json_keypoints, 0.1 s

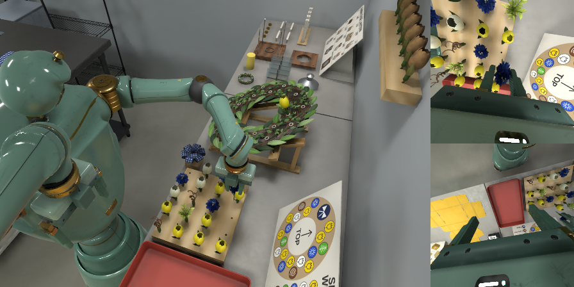R 308 -165 432, 0 0 -100, 0 100 0, 110. L 535 157 185, 1 0 -100, 100 1 1, 30. Base. Camera 662 -338 971, -24 62 -75, 94 35 -1
{"right": {"points": [307.8, -164.8, 551.6, 307.6, -229.8, 431.6, 307.6, -99.8, 431.5]}, "left": {"points": [534.3, 156.7, 305.3, 560.5, 156.9, 185.5, 510.1, 156.3, 185.1]}, "base": [0.0, 0.0, 0.000]}

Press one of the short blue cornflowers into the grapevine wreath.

{"right": {"points": [307.3, -164.5, 551.7, 307.2, -229.6, 431.8, 307.3, -99.6, 431.7]}, "left": {"points": [529.3, 177.0, 344.7, 557.0, 177.4, 225.5, 509.0, 176.8, 224.0]}}
